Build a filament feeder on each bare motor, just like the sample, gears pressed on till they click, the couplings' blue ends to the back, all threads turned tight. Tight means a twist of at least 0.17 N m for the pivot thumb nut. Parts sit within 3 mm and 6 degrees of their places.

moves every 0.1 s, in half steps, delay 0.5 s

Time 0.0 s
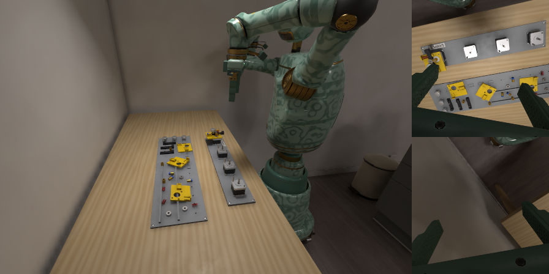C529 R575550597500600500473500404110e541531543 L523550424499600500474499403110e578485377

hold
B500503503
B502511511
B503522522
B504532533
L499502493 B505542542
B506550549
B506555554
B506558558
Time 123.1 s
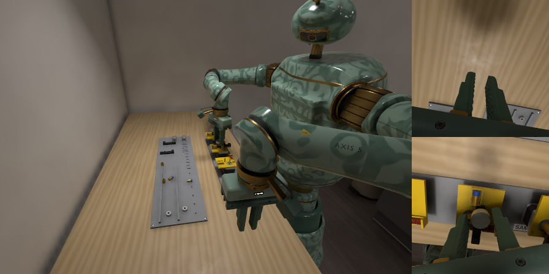C529 R512606437500600500433500574032e507548508 L519590316499600499401499483016e585533285

R500498500498382499500
R500498500500382500500
R502500501500382500500e499478493
R500498500500382500500
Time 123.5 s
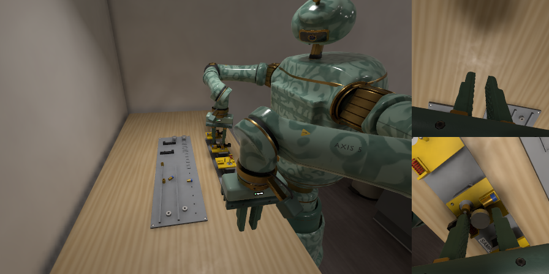C529 R512606437500600500400500500032e506541507 L519590316499600499401499483016e585533285

R500498500500382500500
R500498500500382500500
R502500501500382500500
R502500501500384500500
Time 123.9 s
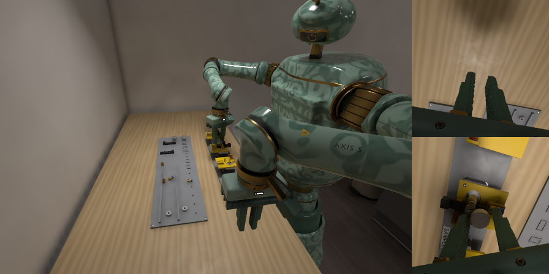C529 R512606437500600499434500425032e506535506 L519590316499600499401499483016e585533285

R500498500500402500500
R501498498500430500468
R501498498500484500500
R502500501500540500500
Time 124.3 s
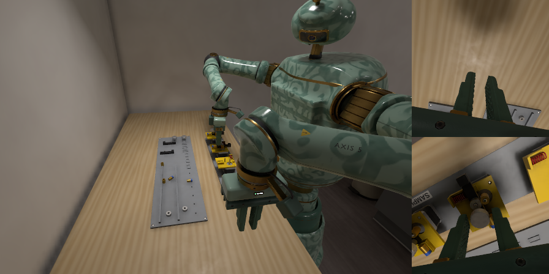C529 R512606436500600499513499401032e507529505 L519590316499600499401499483016e585533285

R502500501500584500500
R502500501500606500500
R502500501500618500500
R503500499500618500500
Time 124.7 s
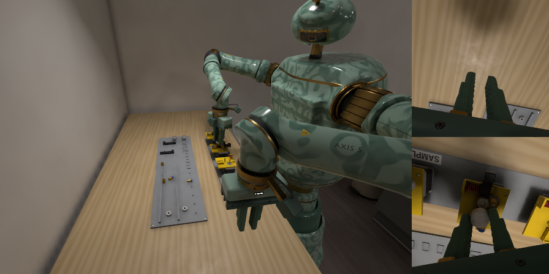C529 R512606436500600499557499418023e507526504 L519590316499600499401499483016e585533285

R503500499500620500500
R503500499498620499500
R503500499498618499500
R503500499498620499500
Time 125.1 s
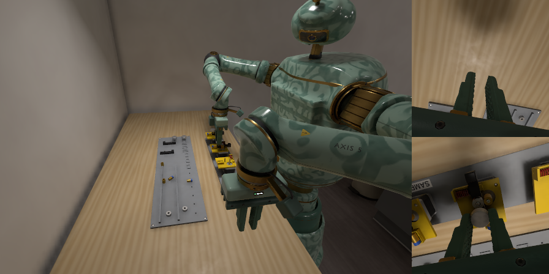C529 R512606437500600499492499400023e506531505 L519590316499600499401499483016e585533285

R503500499500620500500
R503500499500618500500
R501500498500618500500
R501500498500620500500
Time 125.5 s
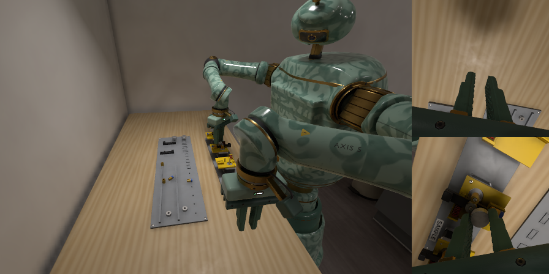C529 R512606437500600500420500440023e506536507 L519590316499600499401499483016e585533285

R501500498500620500500
R501500498500620500500
R501500498499620502500
R501500498499620502500
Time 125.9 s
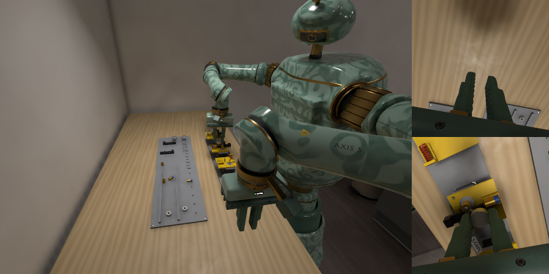C529 R512606437500600500402500521023e507542508 L519590316499600499401499483016e585533285

R501500498500620500500
R501500498500620500500
R500500500500618500500e509544496
R500500500500620500500
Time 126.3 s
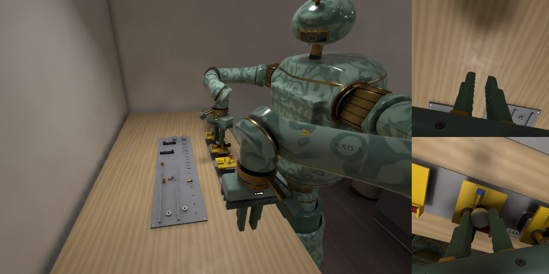C529 R512606437500600500452500588023e507549508 L519590316499600499401499483016e585533285

R500500500500620500500
R500500500500618500500e506526497
R500500500500618500500e503514499
R499500502500614500500e503508499
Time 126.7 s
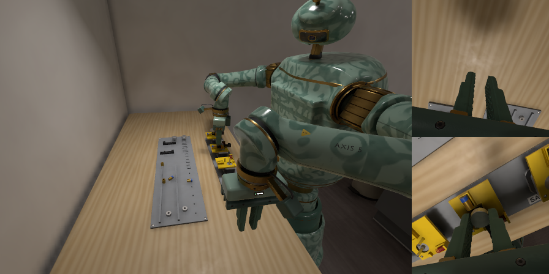C529 R512606437500600500534500594023e509557508 L519590316499600499401499483016e585533285

R501500503500598500500
R501500503500576500500
R501500503500540500500
R502500501500516500500
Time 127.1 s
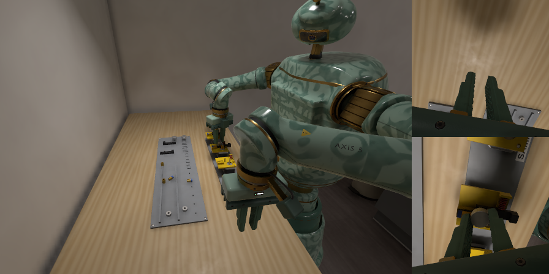C529 R512606437500600500593500536023e510563508 L519590316499600499401499483016e585533285

hold
hold
R502500501500498500510
R502502501500492500509
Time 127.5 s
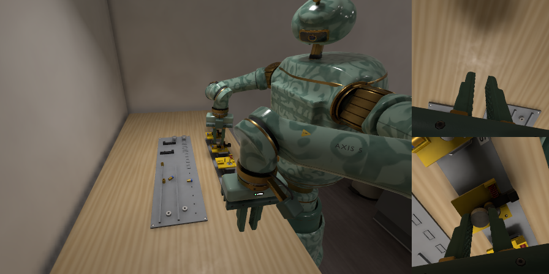C529 R512606437500600499598500482023e511566507 L519590316499600499401499483016e585533285

R502500501500474500500
R500498500500450500500
R500498500500420500500
R502500501500400500500
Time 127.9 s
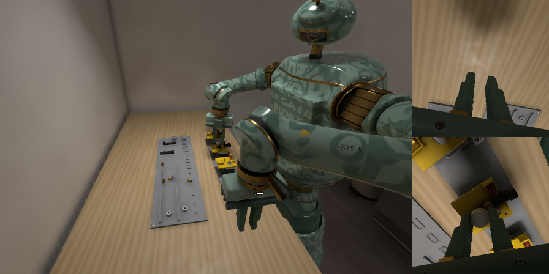C529 R512606437500600499598500481033e511566507 L519590316499600499401499483016e585533285

R502500501500390500500
R500498500500386500500
R500498500500384500500
R500498500500386500500
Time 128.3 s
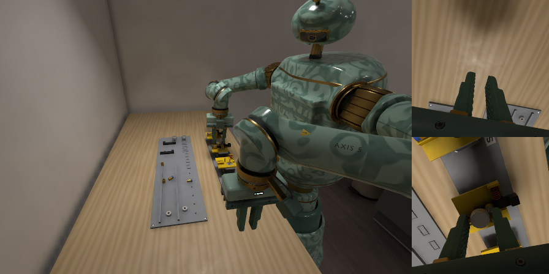C529 R512606437500600500599500516032e510563508 L519590316499600499401499483016e585533285

R501498503498384499500
R501498503498386499500
R502500501500386500500
R500500500499384502500
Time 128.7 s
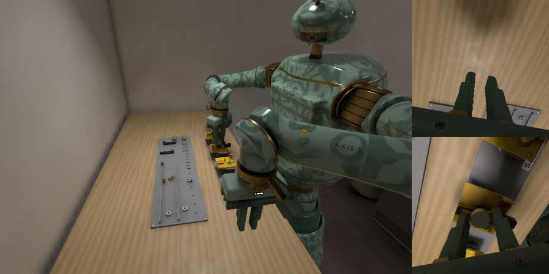C529 R512606437500600500557500582032e508555508 L519590316499600499401499483016e585533285

R500498500500384500500
R500498500498384499500
R500498500498386499500
R500498500500386500500
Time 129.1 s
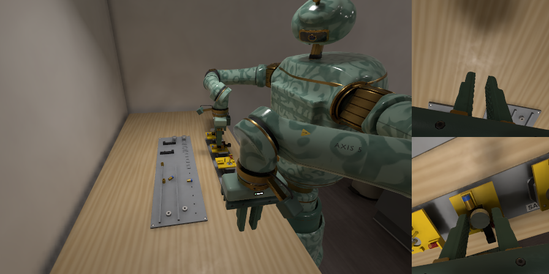C529 R512606437500600500479500598032e507548508 L519590316499600499401499483016e585533285

R502498501500384500500
R502500501500386500500
R500500500498384499500
R500498500498386499500
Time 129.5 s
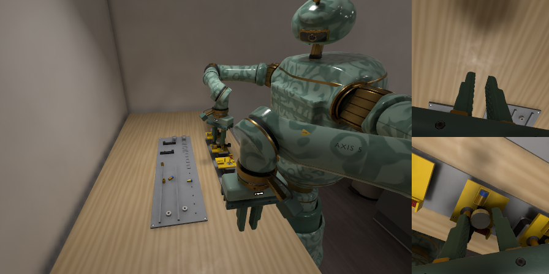C529 R512606437500600499414501551032e507542508 L519590316499600499401499483016e585533285

R500498500500384500500
R500498500500384500500
R500498500500386500500
R500498500500386500500
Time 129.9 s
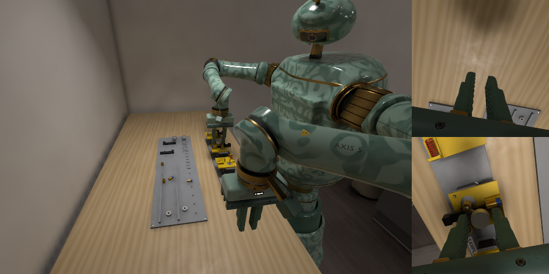C529 R512606437500600500404500471032e506535507 L519590316499600499401499483016e585533285

R502500501500386500500
R503500499500386500500
R501498498500406500500
R500498500500432500468
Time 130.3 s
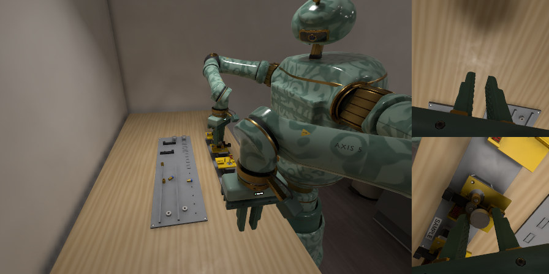C529 R512606437500600499457499410032e506530505 L519590316499600499401499483016e585533285

R500500500500486500500
R502500501500540500500
R502500501500582500500
R502500501500606500500
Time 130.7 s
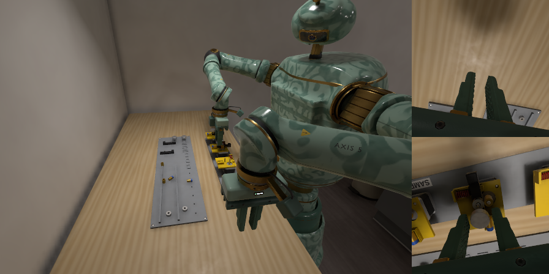C529 R512606436500600499532499405032e507525503 L519590316499600499401499483016e585533285

R502500501500618500500
R503500499500622500500
R503500499500620500500
R503500499498618499500
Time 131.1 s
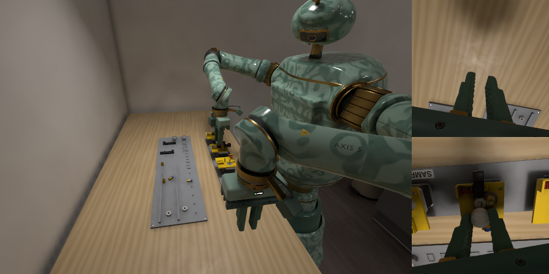C529 R512606436500600499516499401023e507526504 L519590316499600499401499483016e585533285

R503500499498618499500
R503500499500620500500
R501500498500620500500
R501500498500620500500
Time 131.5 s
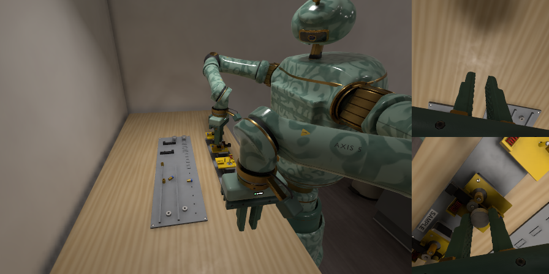C529 R512606437500600500436500423023e506531505 L519590316499600499401499483016e585533285

R501500498500620500500
R501500498500618500500
R501500498499618502500
R501500498499620502500
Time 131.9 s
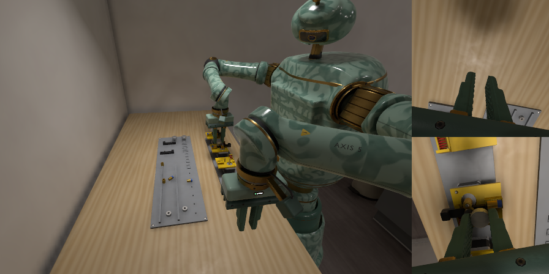C529 R512606437500600500400500497023e506537507 L519590316499600499401499483016e585533285

R501500498500618500500
R499500497500618500500
R498500499500620500500
R498500499500620500500
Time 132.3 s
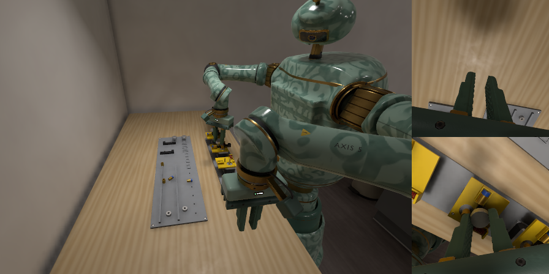C529 R512606437501600500432500574023e507544508 L519590316499600499401499483016e585533285

R498500499500620500500
R500500500502618501500
R500500500502620501500
R500500500500620500500
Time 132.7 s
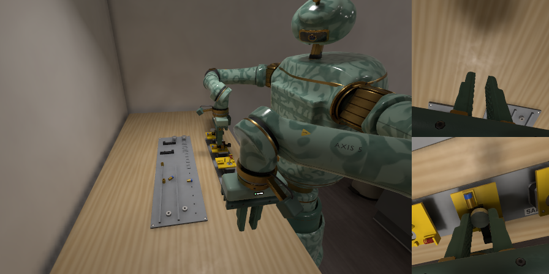C529 R512606437501600500510500600023e508551509 L519590316499600499401499483016e585533285

R500500500500618500500
R500500500500616500500
R500500500500598500500
R502500501500572500500
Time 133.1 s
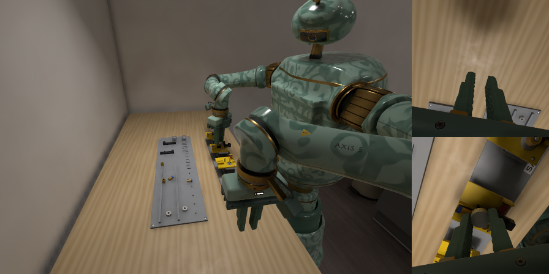C529 R512606437500600500582500557023e509558508 L519590316499600499401499483016e585533285

R502500501500542500500
hold
hold
hold
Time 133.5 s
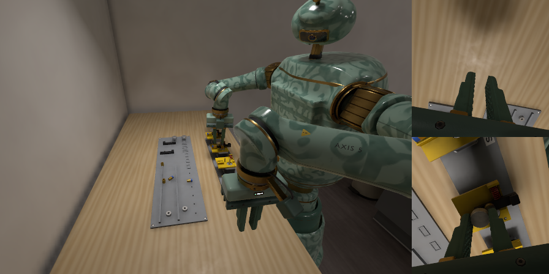C529 R512606437500600500598500482023e511565507 L519590316499600499401499483016e585533285

R502500501500498500510
R502500501500492500509
R502500501500474500500
R500500500500450500500
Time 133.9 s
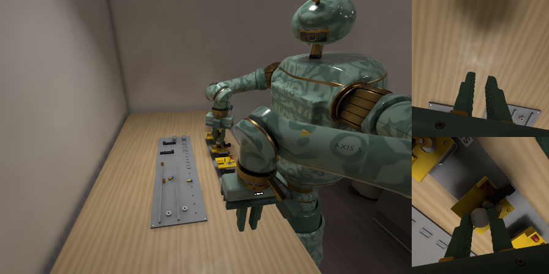C529 R512606437500600500593500464023e511567507 L519590316499600499401499483016e585533285

R500498500500418500500
R500498500500394500500
R502498501500382500500
R502498501498384499500
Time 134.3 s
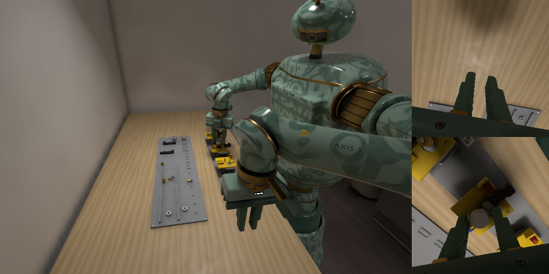C529 R512607437500600500596500471032e511566507 L519590316499600499401499483016e585533285

R502498501498382499500
R499500502500382500500
R500500500500382500500
R500498500500382500500
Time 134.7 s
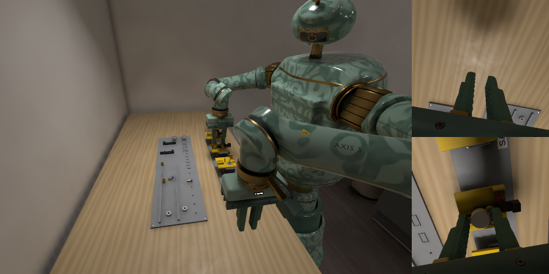C529 R512607437500600500592500539032e509560508 L519590316499600499401499483016e585533285

R502498501500382500500
R502498501498382499500
R502498501498380499500
R499498502500382500500
